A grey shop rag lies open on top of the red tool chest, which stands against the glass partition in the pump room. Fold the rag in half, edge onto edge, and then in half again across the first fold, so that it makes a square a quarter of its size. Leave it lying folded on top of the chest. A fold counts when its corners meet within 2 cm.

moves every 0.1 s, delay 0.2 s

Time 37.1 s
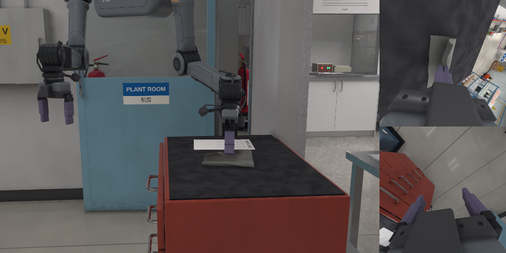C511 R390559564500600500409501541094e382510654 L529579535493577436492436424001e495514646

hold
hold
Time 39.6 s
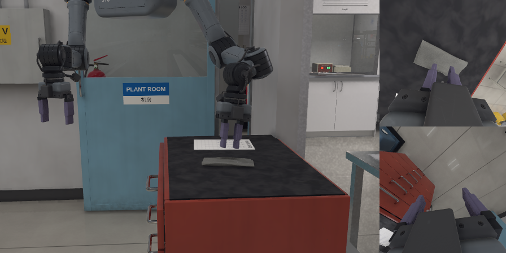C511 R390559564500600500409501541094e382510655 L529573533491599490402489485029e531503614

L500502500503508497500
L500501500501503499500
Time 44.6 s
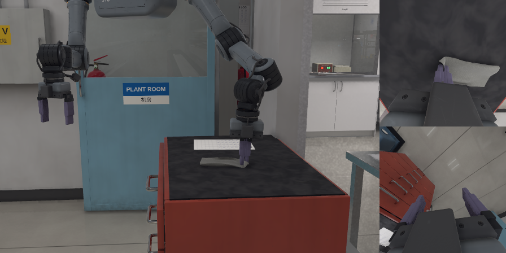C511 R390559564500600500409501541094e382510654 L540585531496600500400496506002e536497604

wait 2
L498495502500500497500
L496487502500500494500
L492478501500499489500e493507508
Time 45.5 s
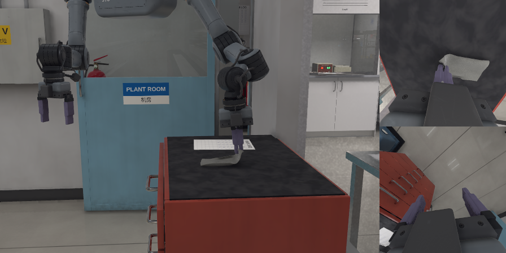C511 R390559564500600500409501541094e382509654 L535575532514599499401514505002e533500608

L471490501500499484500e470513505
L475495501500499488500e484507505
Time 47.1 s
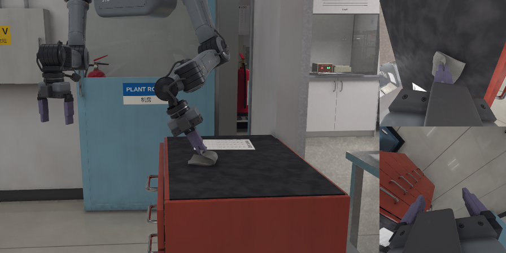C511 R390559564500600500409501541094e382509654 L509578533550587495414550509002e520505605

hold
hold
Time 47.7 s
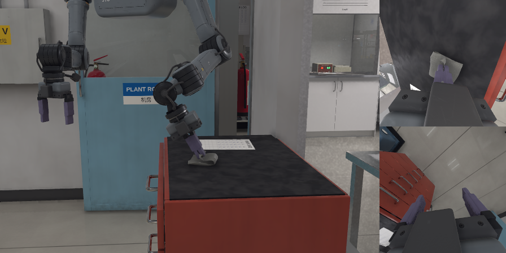C511 R390559564500600500409501541094e382509654 L509579534550587495414550509002e521503603

L504476503500500497500
L505477504500500497500
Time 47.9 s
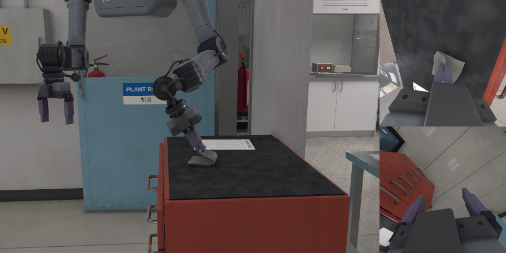C511 R390559564500600500409501541094e382509654 L509574533550586495414551509002e520505605

L505482503500500497500
L506488503
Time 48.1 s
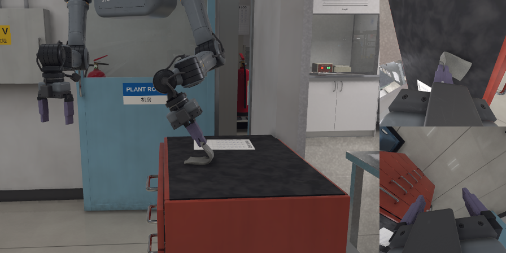C511 R390559564500600500409501541094e382509654 L510569534552585495415552509002e517507608

L504494502
L501498501
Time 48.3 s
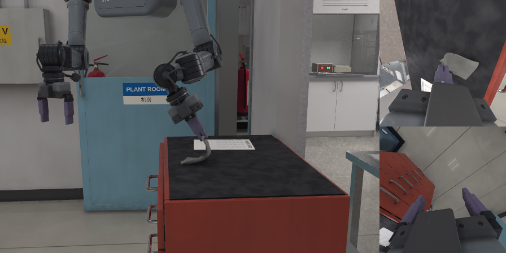C511 R390559564500600500409501541094e382509654 L511566535553584495416554509002e515508611

hold
hold
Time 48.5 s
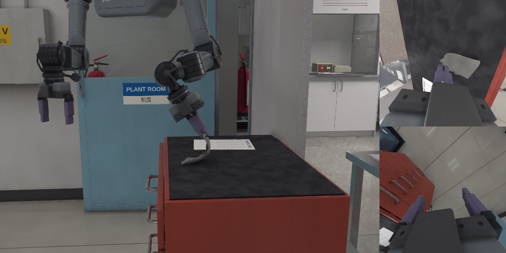C511 R390559564500600500409501541094e382509654 L512565535554584495416554509002e514509612

L507501499499500496500
L514501498499500492500
L519502498499500489500
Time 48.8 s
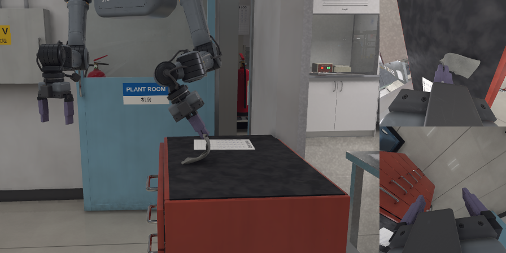C511 R390559564500600500409501541094e382509654 L512565535554584495416554509002e514509612

L520504497498500487500
L518506498498500485500
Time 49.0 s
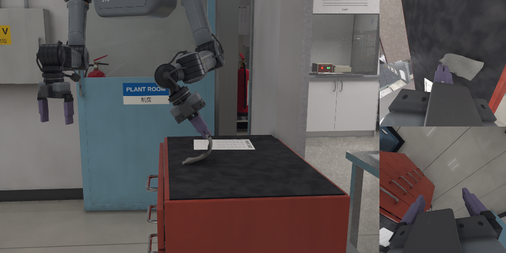C511 R390559564500600500409501541094e382509654 L515565535559581494420559509002e518508611

L515508499499500485500
L509509499499500485500
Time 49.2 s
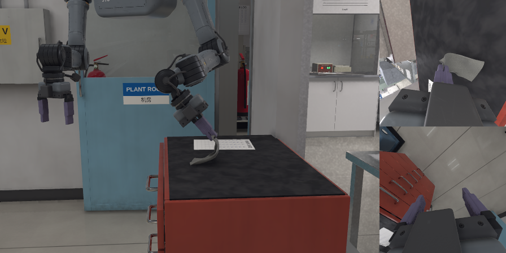C511 R390559564500600500409501541094e382509654 L519566535566574493426567508002e522505607

L505510499498500485500
L499513500498500487500
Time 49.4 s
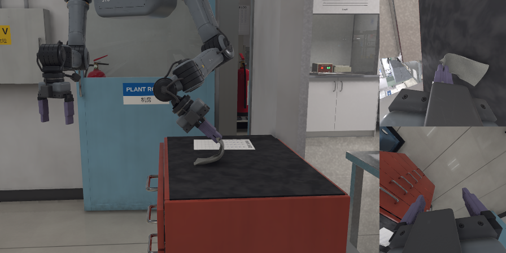C511 R390559564500600500409501541094e382509655 L522568534575566492434575507002e524503603

L495515501499500490500
L490513502499501495500
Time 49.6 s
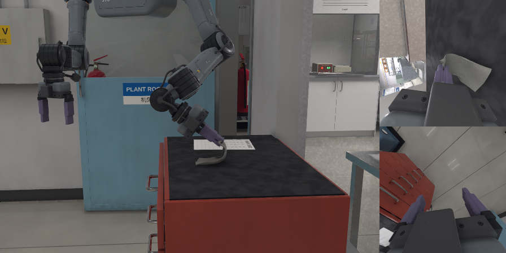C511 R390559564500600500409501541094e382509655 L524570534582557492444582506002e523501598

L486511502500503499500
L484509504500503500500
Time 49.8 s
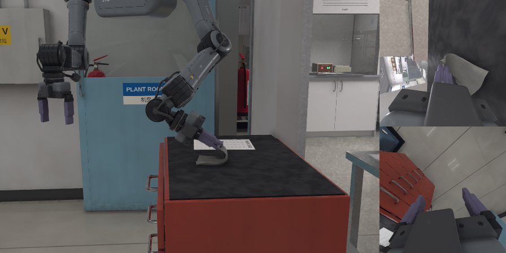C511 R390559564500600500409500541094e382509655 L523573534586550491451587505002e519500594

L483506504500503500500
L482503504500503500500
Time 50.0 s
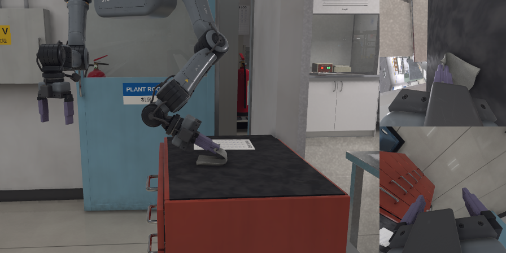C511 R390559564500600500409500541094e382509654 L520576535587549489452587506002e517500592

L483501505500502500500
L486501505500502500500
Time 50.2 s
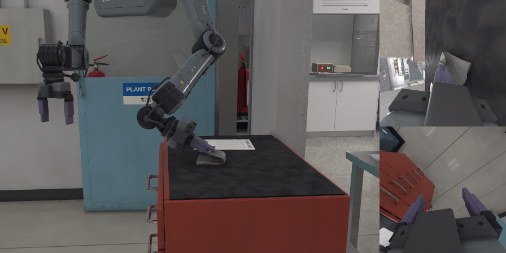C511 R390559564500600500409500541094e382509654 L516577536587548487452587507002e515500592

L491501503
L496500501
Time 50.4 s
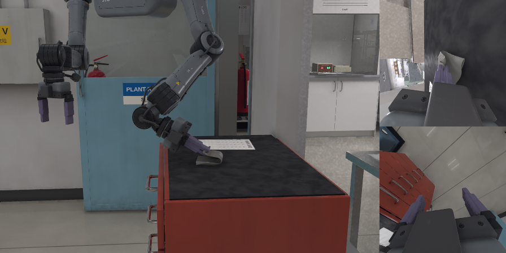C511 R390559564500600500409500541094e382509654 L512577537586549486452587508002e513501593

hold
hold
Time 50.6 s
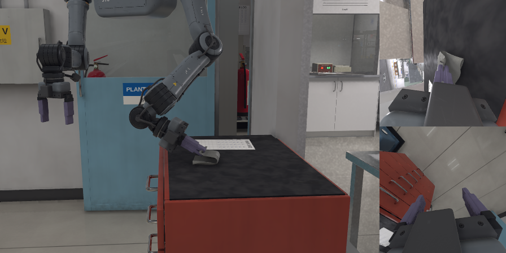C511 R390559564500600500409500541094e382509654 L510578537586549485452587508002e513501593

L498501499501500501500
L496501498501500504500
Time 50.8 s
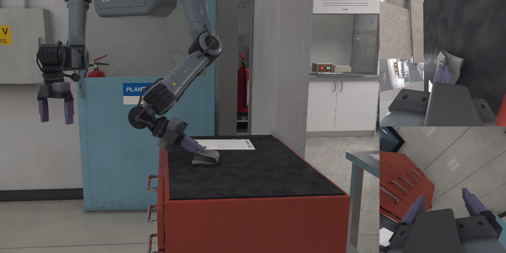C511 R390559564500600500409501541094e382509654 L510577537586549485452587508002e512501593

L496502498501499508500
L497503498502499512500
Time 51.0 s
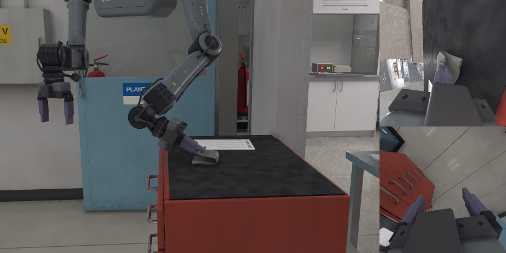C511 R390559564500600500409501541094e382509654 L509578537585550485451587509002e512501593

L497503498503499514500
L498503499503499514500
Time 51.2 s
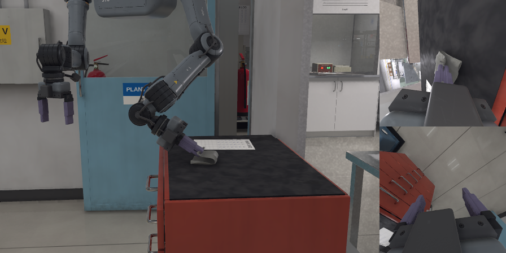C511 R390559564500600500409501541094e382509654 L508578537581556486444583509002e513502594

L499503499502499512500e507501506
L499503499501499509500
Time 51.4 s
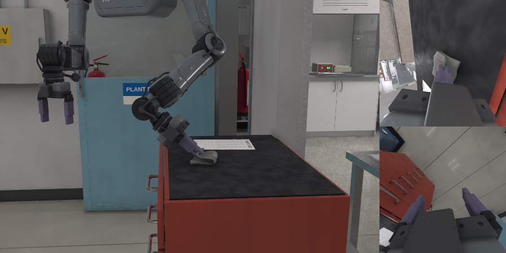C511 R390559564500600500409501541094e382509654 L508579536575565488435576510002e516502596

hold
L500501501500500501500
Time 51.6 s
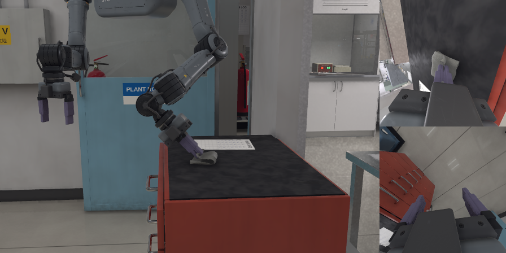C511 R390559564501600500409501541094e382509654 L507579536569572490429570511002e517502597

hold
hold
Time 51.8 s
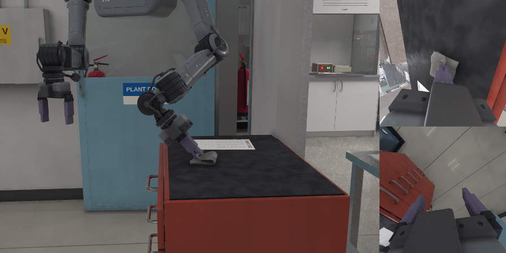C511 R390559564500600500409501541094e382509654 L507580536568573490428568511002e518502598

hold
L500499500500500500521
hold
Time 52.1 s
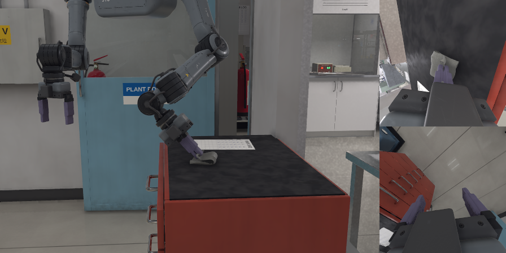C511 R390559564500600500409501541094e382509654 L507580536568573490428568511002e518502598

L500500500
hold
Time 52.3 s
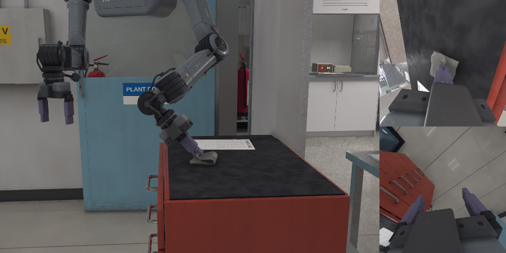C511 R390559564500600500409501541094e382509654 L507580536568573490428568511002e518502598

hold
hold
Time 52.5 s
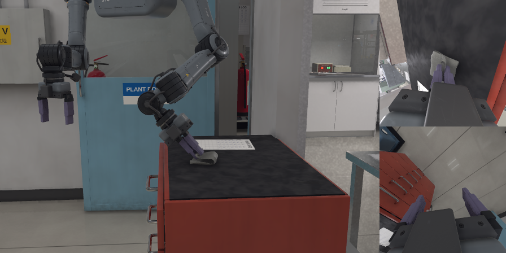C511 R390559564500600500409501541094e382509654 L507580536568573490428568511015e518502598

L499499500
L493492500
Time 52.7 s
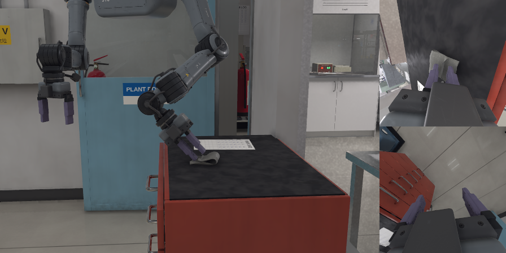C511 R390559564500600500409501541094e382509654 L507580536568573490428568511023e518502598

L488485500500500501500
L488483500501500507500
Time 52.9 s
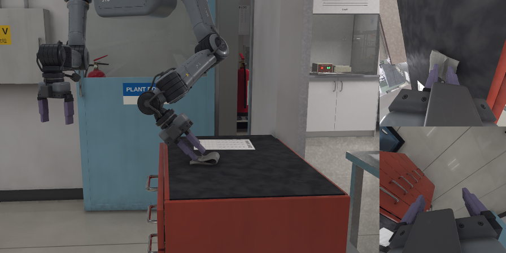C511 R390559564500600500409501541094e382509654 L507579536568573490428568511023e518502598

L492484498502500512500
L496485496503500515500
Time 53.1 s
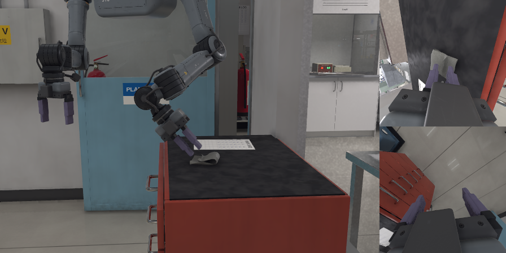C511 R390559564500600500409500541094e382509654 L504575536566575490426566511023e516504600

L498486495503500516500
L501488494502500516500
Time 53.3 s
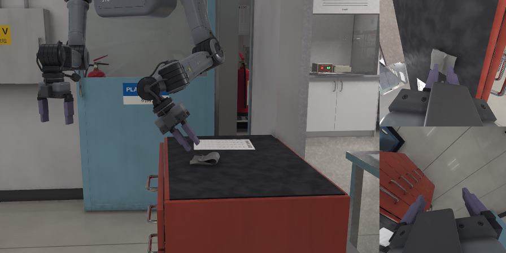C511 R390559564500600500409501541094e382509654 L502572535557581491419558512023e515506605

L503489493502500515500
L503491493502500512500
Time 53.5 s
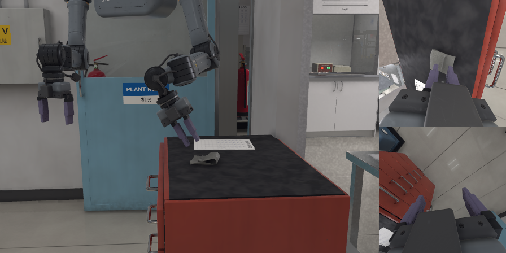C511 R390559564500600500409501541094e382509654 L502569534546588493413547513023e513508609

L503494494501500509500e487504505
L503497497501500505500e495502504
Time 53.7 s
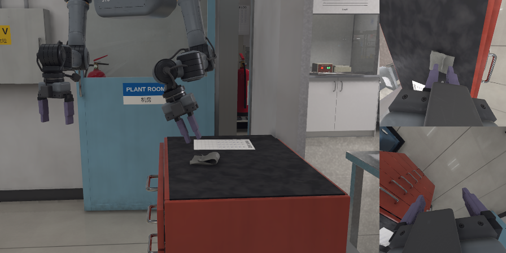C511 R390559564501600500409501541094e382509654 L503566533536593495408537514023e509510612

hold
hold
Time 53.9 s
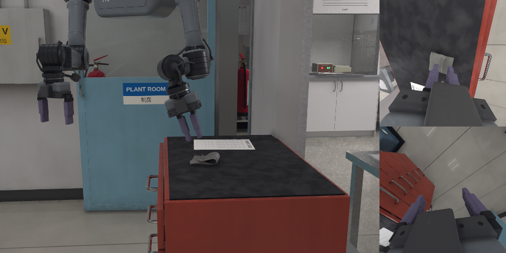C511 R390559564500600500409501541094e382510654 L504565532530595495406531514023e505511612

hold
L504501502500500500540
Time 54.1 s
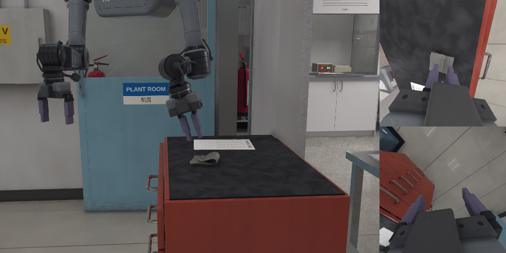C511 R390559564500600500409501541094e382509654 L504565532530595496406530514023e505511613

L508503504500500501540
L512507506500501503540
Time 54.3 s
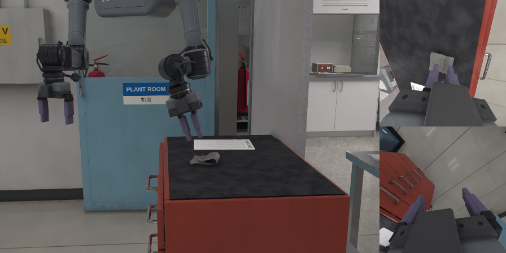C511 R390559564500600500409501541094e382509654 L504565532530595496406530514023e505511613

L514511507500501504540
L514515507501501505540
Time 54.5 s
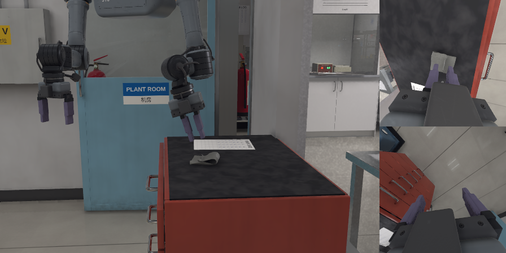C511 R390559564500600500409501541094e382509654 L506566533529596496405529515023e506511614

L511518505501501506540
L507520503501501505540
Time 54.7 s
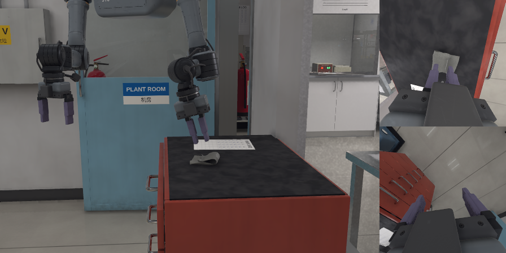C511 R390559564500600500409501541094e382509654 L509569535526597496405526515023e509511616

L504521502501501504540
L502519502500501502534
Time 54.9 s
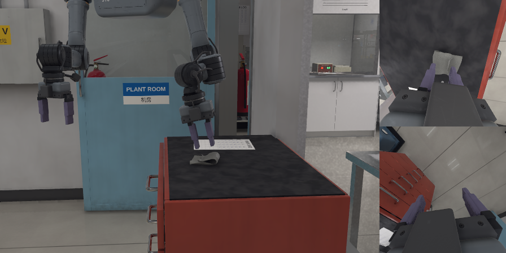C511 R390559564500600500409501541094e382509654 L511573535521598496404522516043e512511617

L501515501
L500511500
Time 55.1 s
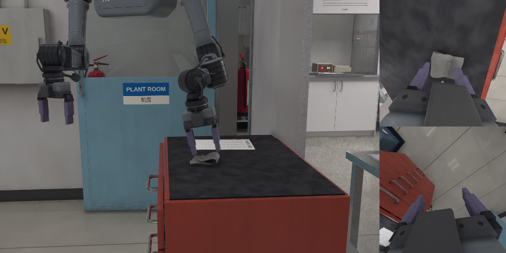C511 R390559564500600500409501541094e382509654 L512578536519598497403519517063e516509616

L499508500500500500503
L498505501
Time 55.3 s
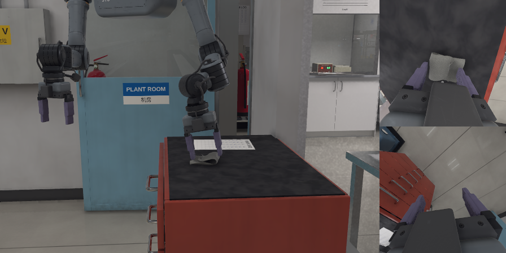C511 R390559564500600500409501541094e382509654 L512581536519598497403519518080e520508616

L496502501500500500482
L494502502
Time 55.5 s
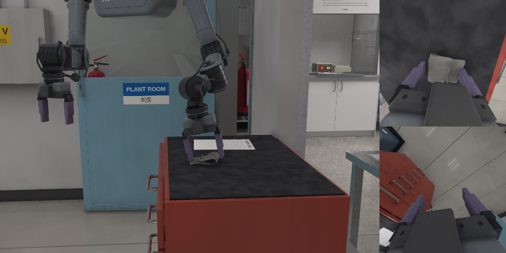C511 R390559564500600500409501541094e382509654 L512582536519598496403519518084e521508616

L493503502500500499472
L494502502
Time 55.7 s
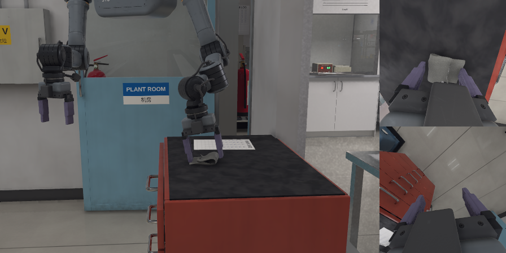C511 R390559564500600500409501541094e382509654 L511582536519598496403519518083e521508616

L496501502
L497501501500500499500
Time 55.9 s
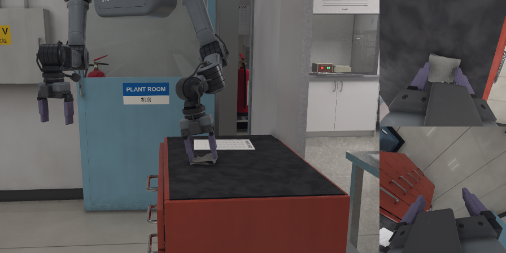C511 R390559564500600500409500541094e382509654 L510583536519598496404520518056e521508616

hold
hold
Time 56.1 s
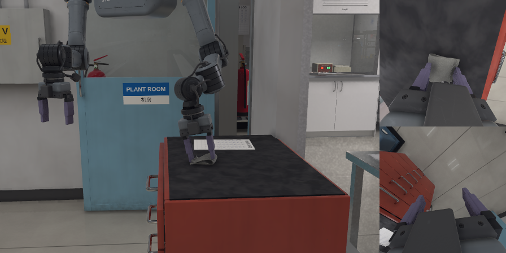C511 R390559564500600500409501541094e382509654 L509583537520598496404520517056e520508616

hold
L500503501501500504500
L500504501502500509500
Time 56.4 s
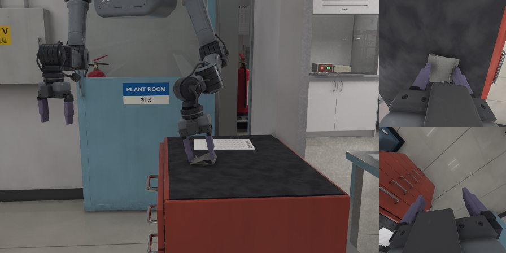C511 R390559564500600500409501541094e382509654 L509583536520598496404520517056e520508616

L500504501502500511500
L500504500502500511500
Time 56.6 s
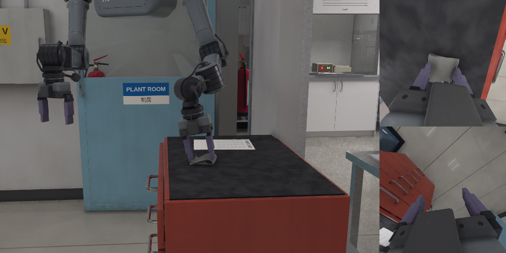C511 R390559564500600500409501541094e382509654 L509583536517598497403518518056e520508616

L500503500502500508500
L500503501501500505500
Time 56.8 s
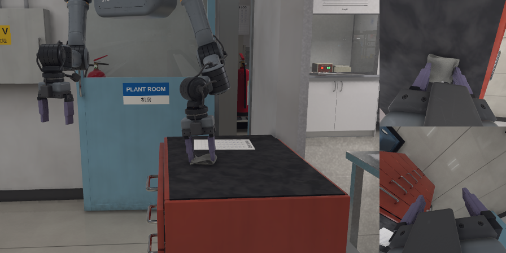C511 R390559564500600500409501541094e382509654 L509584537509600498402509518056e518509616

L499502501501500503500
L499501501501500502500
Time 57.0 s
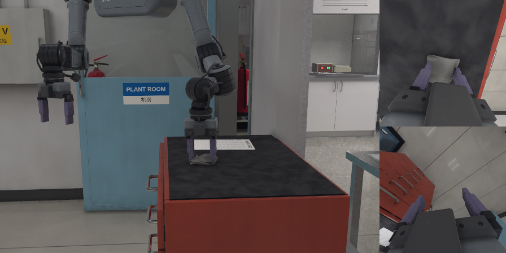C511 R390559564500600500409501541094e382509654 L509584536502600500402502518056e516509614

L499498500e501499498
L500492501e498500498
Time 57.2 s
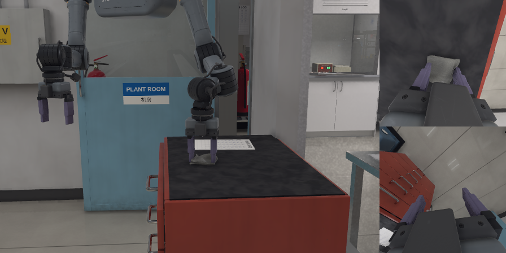C511 R390559564500600500409501541094e382509654 L509584537500600500402500518056e516509614

L500485500e486504499
L500480499500500500538e473506498
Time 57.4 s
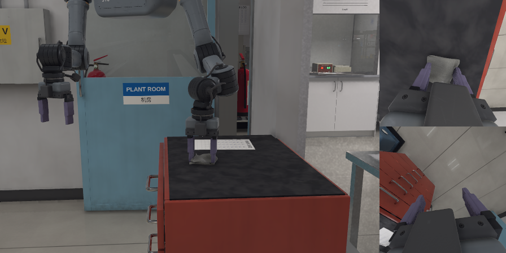C511 R390559564500600500409501541094e382509654 L509584537500600500402500518056e516509614

L499477499e462507494
L500478499e454506493
